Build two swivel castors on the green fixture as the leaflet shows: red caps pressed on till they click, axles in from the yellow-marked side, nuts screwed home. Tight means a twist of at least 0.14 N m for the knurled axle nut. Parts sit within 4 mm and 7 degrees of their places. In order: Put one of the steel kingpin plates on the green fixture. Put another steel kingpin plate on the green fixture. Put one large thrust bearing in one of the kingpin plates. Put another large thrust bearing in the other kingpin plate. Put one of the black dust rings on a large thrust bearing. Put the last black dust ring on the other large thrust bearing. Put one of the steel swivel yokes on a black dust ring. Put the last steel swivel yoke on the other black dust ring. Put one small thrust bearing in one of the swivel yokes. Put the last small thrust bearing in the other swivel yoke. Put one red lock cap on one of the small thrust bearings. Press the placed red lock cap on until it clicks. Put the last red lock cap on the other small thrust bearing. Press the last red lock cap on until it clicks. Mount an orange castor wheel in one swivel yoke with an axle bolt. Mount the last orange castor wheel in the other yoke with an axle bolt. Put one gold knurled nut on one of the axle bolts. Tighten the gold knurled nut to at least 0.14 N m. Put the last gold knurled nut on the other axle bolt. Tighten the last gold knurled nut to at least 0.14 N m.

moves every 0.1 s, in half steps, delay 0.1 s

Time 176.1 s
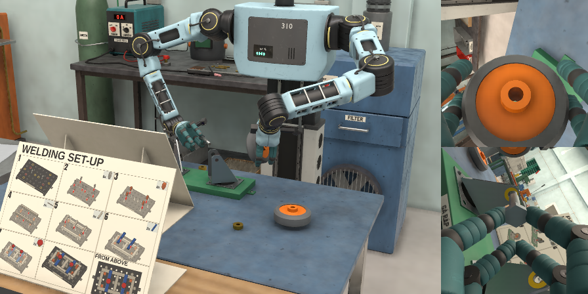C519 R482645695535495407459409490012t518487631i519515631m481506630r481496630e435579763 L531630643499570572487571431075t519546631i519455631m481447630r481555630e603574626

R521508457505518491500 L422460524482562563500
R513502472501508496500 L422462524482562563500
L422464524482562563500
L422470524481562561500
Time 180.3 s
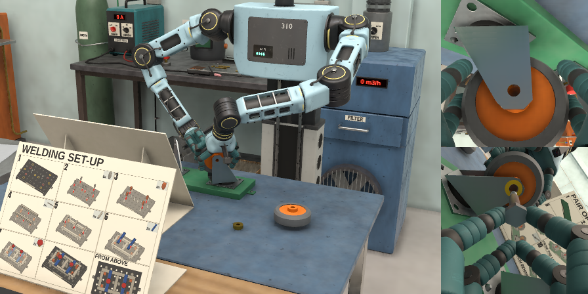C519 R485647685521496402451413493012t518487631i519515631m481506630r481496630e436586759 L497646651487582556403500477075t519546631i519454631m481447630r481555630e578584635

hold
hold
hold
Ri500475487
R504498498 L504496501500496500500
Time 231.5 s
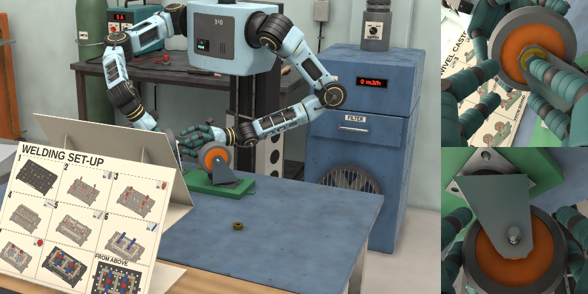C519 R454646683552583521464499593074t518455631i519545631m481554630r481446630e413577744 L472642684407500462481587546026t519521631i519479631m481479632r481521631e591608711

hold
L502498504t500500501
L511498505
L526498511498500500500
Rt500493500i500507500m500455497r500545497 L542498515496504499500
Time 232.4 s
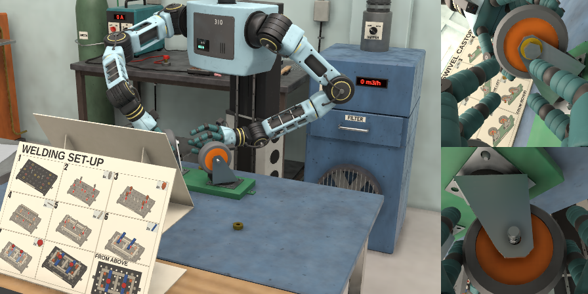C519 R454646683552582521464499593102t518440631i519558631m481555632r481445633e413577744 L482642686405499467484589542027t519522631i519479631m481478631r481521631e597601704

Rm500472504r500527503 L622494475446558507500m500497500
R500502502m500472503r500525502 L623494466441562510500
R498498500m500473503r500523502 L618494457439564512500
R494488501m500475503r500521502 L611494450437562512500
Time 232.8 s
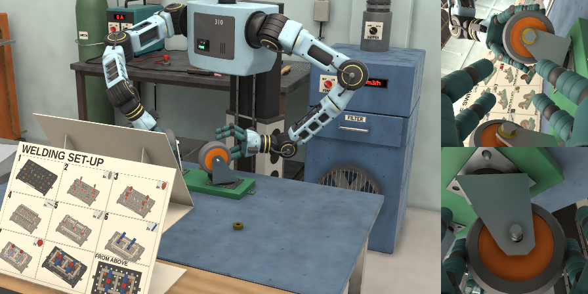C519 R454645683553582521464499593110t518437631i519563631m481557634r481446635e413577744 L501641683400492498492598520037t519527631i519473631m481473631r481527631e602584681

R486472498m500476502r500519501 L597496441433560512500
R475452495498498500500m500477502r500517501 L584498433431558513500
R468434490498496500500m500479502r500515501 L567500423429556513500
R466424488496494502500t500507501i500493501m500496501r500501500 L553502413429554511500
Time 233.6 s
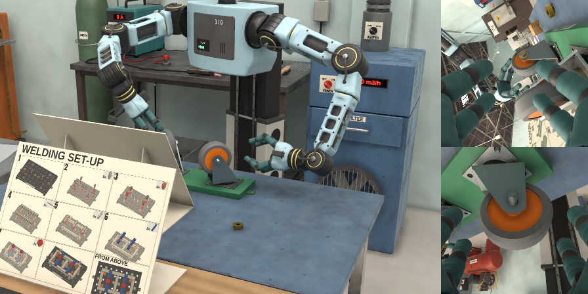C519 R447630680549585520459502591090t518448631i519553631m481556634r481444633e410569744 L526642660422509562473585454038t519527631i519473631m481473631r481527631e593574662

R515470504480468517500t500512500i500488500 L482508387420542492500
R517476506478466517500t500511500i500488500m500502499r500498499 L476506388420542488500
R519480508478466519500t500512500i500489500 L468508387419542484500
R519484508478464519500t500512500i500488500 L463508384421540480500
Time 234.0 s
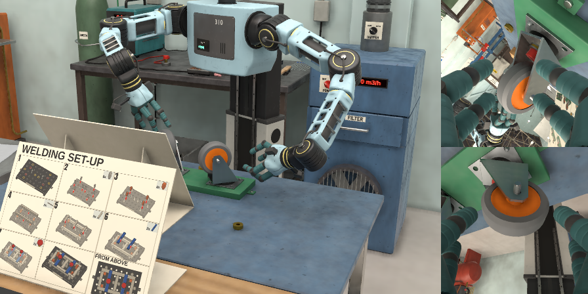C519 R448625680538591518443507582064t518461631i519541631m481564632r481436632e409563744 L525645642440541569460560430038t519527631i519473631m481473631r481527631e589578659

R519486510480464519500t500512500i500488500 L461510382420538476500
R519486510480464519500t500505500i500489500 L458512378420534474500
R519488510480464519500t500505500i500495500 L454516375420532470500
R519490510478464519500t500502500m500498501r500502501 L452520373421530468500
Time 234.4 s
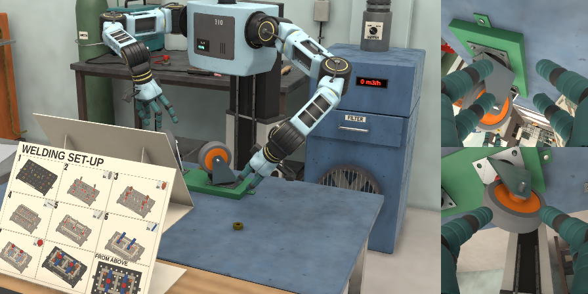C519 R451622681524596513426509567039t518474631i519529631m481565631r481436631e409559744 L520648622462574555449532421037t519527631i519473631m481473631r481527631e580582654

R519492510480464519500t500508498i500490497m500486503r500514503 L452520375425526467500
R517492510480464519500t500501500i500497500m500495500r500505500 L453520385432522470500
R519492510480464517500m500490499r500510499 L462518408443516477500
R519494510478464517500i500502501m500493498r500507498 L471514433458510483500
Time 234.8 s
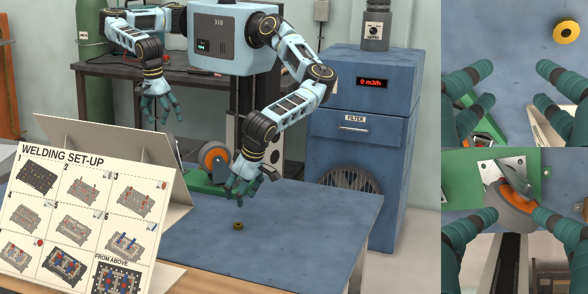C519 R454621682511599505413507549027t518479630i519522630m481557633r481443633e409555744 L513652601484596524439510421037t519527631i519473631m481473631r481527631e567586649

R521496509478466515500m500492499r500509499 L481506460472506489500
R521498509478466515500i500501500m500490499r500510499 L490502481
R519500508479468513500m500489500r500511500
R517502506481472510500m500488500r500512500
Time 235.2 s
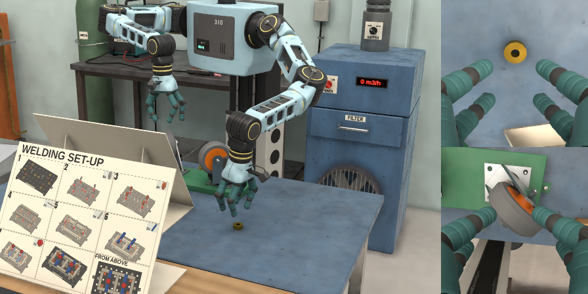C519 R457621682502600494405503530031t518476631i519523631m481549631r481452631e408553745 L510654592493599507436501423037t519527631i519473631m481473631r481527631e562587647

R515502506485478508500m500488500r500512500
R511502505489484505500m500488500r500512500
R507500505494490503500m500488500r500512500
Rm500488500r500511500
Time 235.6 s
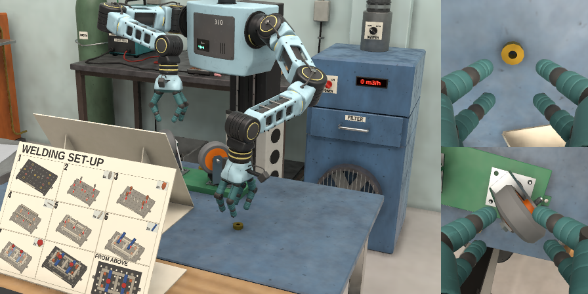C519 R459621683498599484401500516031t518476631i519524631m481536631r481465631e408552745 L510655591493600506436500423037t519527631i519473631m481473631r481527631e561587647

Rt500508497i500487496m500488497r500512497
Rt500499500i500500499m500496500r500504500
Ri500502500m500498500r500502500
hold
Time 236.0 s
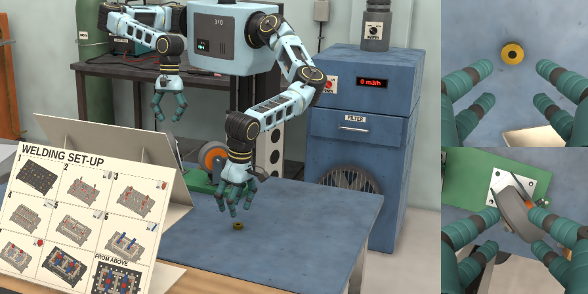C519 R460621683498599483401500514021t518480630i519518629m481524630r481477630e408551745 L510655591493600506436500423037t519527631i519473631m481473631r481527631e562587647

L501502504
L499512506
L497528508
L495542511500498500500
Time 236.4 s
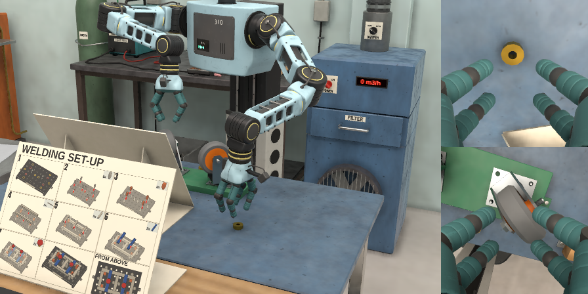C519 R460621683498599483401500514032t518476631i519524631m481524631r481476631e408551745 L510655591493600506436500423037t519527631i519473631m481473631r481527631e561587647

L493548511
L493546511
L497536508
L499526506
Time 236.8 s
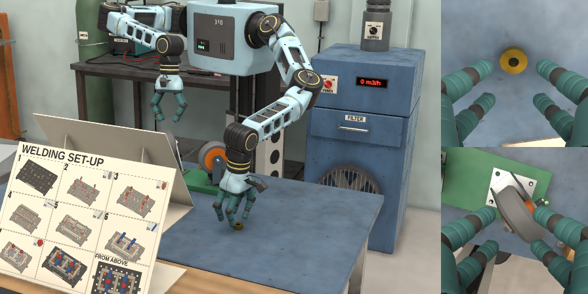C519 R460621683498599483401500514032t518476631i519524631m481524631r481476631e408551745 L509663593493600506436500423037t519527631i519473631m481473631r481527631e559590648

L501516504t500488500i500512500m500512500r500488500
L499508504
Lt500487500i500512500m500512500r500488500
R500500502 L501504504t500498500i500502500m500505500r500495500
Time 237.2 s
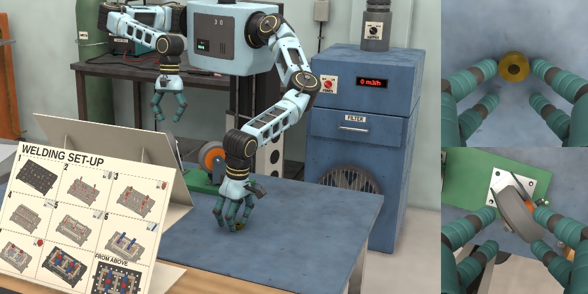C519 R460621683498599483401500514032t518476631i519524631m481524631r481476631e408551745 L508666593493600506437500423024t519520632i519479631m481480631r481520631e558591648

Lt500495497i500508497m500504498r500496498
Lt500491496i500514494m500508496r500492496
L501504504t500488495i500518493m500512494r500489494
Li500517494
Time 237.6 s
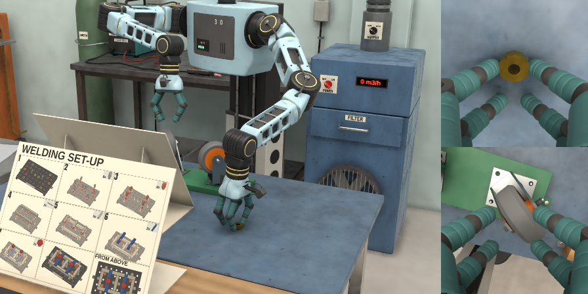C519 R460621683498599483401500514032t518476631i519524631m481524631r481476631e408552745 L508666593493600506437500423022t519518631i519480631m481487630r481513630e558591648

Lt500488496i500518494m500507497r500493497
Lr500496499
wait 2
L501498504
L501492504
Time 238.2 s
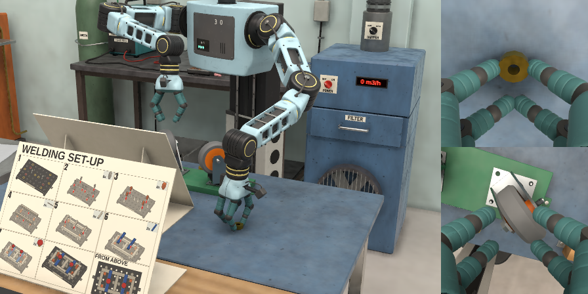C519 R460621683498599483401500514032t518476631i519524631m481524631r481476631e408552745 L508666593493600506437500423021t519518631i519481631m481494627r481507627e558591648

L500478502
L500462502
L501444504
L501434504
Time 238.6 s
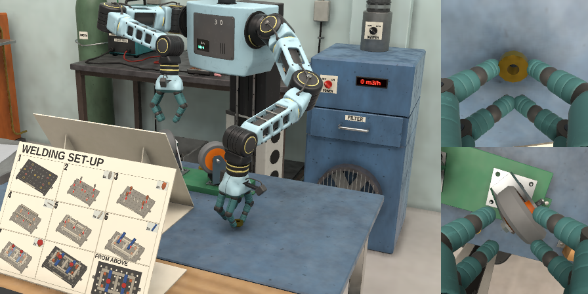C519 R460621683498599483401500514032t518476631i519524631m481524631r481476631e408552745 L508663593493600506437500423021t519517631i519480631m481494627r481506627e559590648

L501436504
L500446502
L500464502
hold
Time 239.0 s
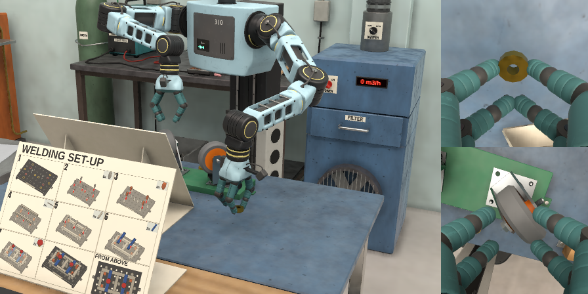C519 R460621683498599483401500514032t518476631i519524631m481524631r481476631e408551745 L508653593493600506437500423021t519517631i519480631m481494627r481506627e562586647

hold
Li500519493
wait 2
B499500504
B498499516
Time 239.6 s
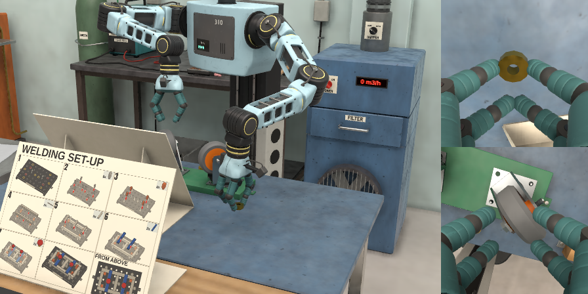C519 R460621683498599483401500514032t518476631i519524631m481524631r481476631e408551745 L508652593493600506437500423021t519517631i519480631m481494627r481506627e563586647

B495498533
B493498549
B491498560
B490497566
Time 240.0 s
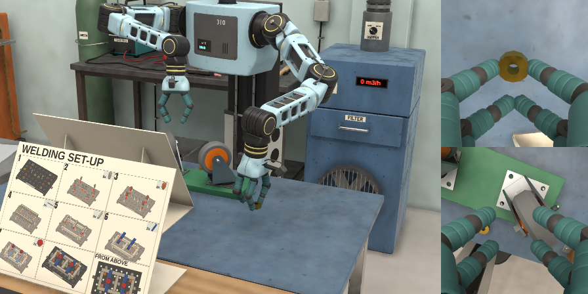C519 R467621680499599483400500505032t518476631i519524631m481524631r481476631e411551738 L524652595492600505444500417021t519517631i519480631m481494627r481506627e574586653

B490497567
B491497563
B493497553
B495498539
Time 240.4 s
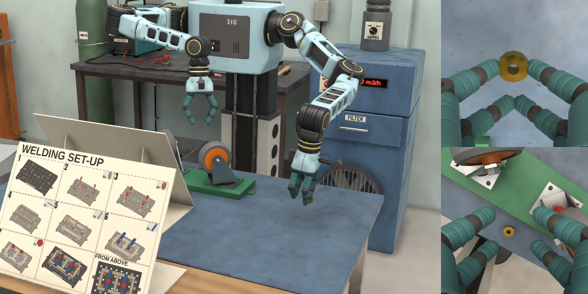C519 R486621676502599483401500486032t518476631i519524631m481524631r481476631e419551722 L558652604491600504461500408021t519517631i519480631m481494627r481506627e595586671

B497499521
hold
hold
hold
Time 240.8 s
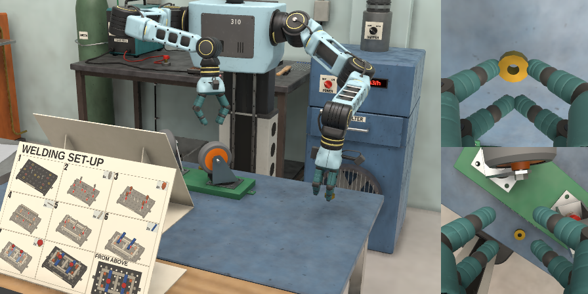C519 R493621676504599483402500478032t518476631i519524631m481524631r481476631e423552716 L570652609491600503468500405021t519517631i519480631m481494627r481506627e602586678

hold
hold
R499516496500496500500 L497498506504492501500
R497534488500494500500 L489498511510482503500
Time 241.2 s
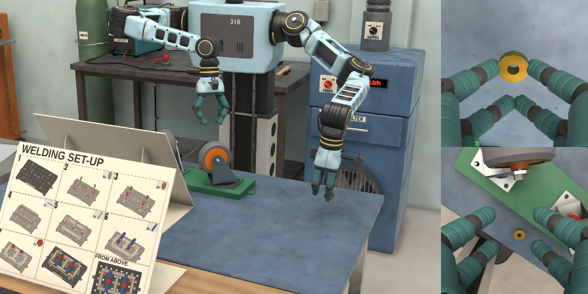C519 R493621676504599483402500478032t518476631i519524631m481524631r481476631e423551717 L570652609491600503468500405021t519517631i519480631m481494627r481506627e602586678

R493556479500490500500 L482498518519466506500
R493568473498488500500 L477498523525450507500
R493568473498486500500 L472498530533436508500
R497558478498488500500 L468498534539428507500t499490497i501519492
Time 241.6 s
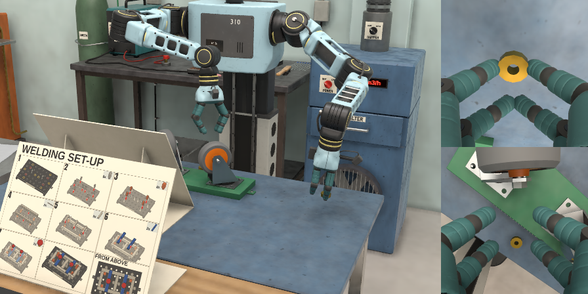C519 R492629672504599484403500474032t518476631i519524631m481524631r481476631e424556716 L568652611487599510483508402021t519517631i519480631m481494627r481506627e600587677

R498538488 L466496537543424507500
R497518494498496500500 L466496537545424506500
L466498537547424504500
L466498537549424504500
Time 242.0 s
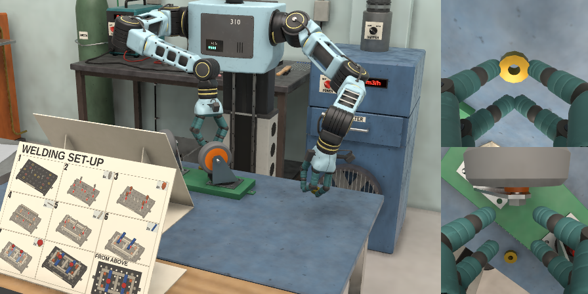C519 R492636669505599484405499469032t518476631i519524631m481524631r481476631e426560715 L563652616477595523519527406021t518518631i519481631m481494627r481506627e597589676

L466498535551426502500
L466500533553426501500
L466500533557428501500
L466500533559430501500
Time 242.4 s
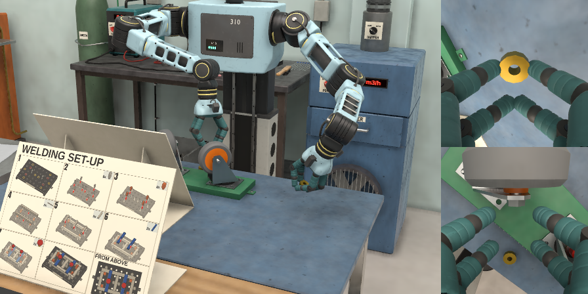C519 R492637669505599484405499468032t518476631i519524631m481524631r481476631e426560715 L556652622460584536558554439021t518518631i519481631m481494627r481506627e594591676

L466500533561434500500
L468498530563436500500
L468498530565438502500
L468498530569440501500
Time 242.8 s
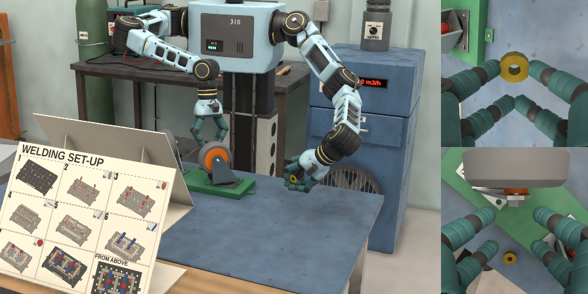C519 R492637669505599484405499468032t518476631i519524631m481524631r481476631e426560715 L550652627444570544573567487021t518518631i519481631m481494627r481506627e592594677

L468502530571442501500
L467502528571444503500
L469502528573448505500
L467502528575450507500
